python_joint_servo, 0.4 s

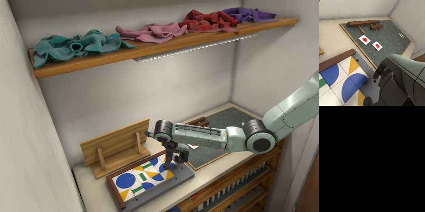R joints -56 35 64 -22 -113 120, 466 436 60, -6 19 -98, 33 -92 -20, 34, tips 21 19 135, 21 93 136, 8 52 89, -14 49 79. Torso joints 712. Camera -152 783 769, 79 -38 -48, -46 -89 -6
arm.servo_j([-0.971, 0.605, 1.122, -0.390, -1.971, 2.096])
arm.gripper.move(0.034)
arm.move_thumb(0.021, 0.019, 0.135)
arm.move_index(0.021, 0.093, 0.136)
arm.move_middle(0.008, 0.052, 0.089)
arm.move_ring(-0.014, 0.049, 0.079)
torso.move(0.712)

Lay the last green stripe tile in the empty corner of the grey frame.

arm.servo_j([-0.862, 0.384, 1.483, -0.504, -1.975, 1.701])
arm.move_middle(0.008, 0.053, 0.089)
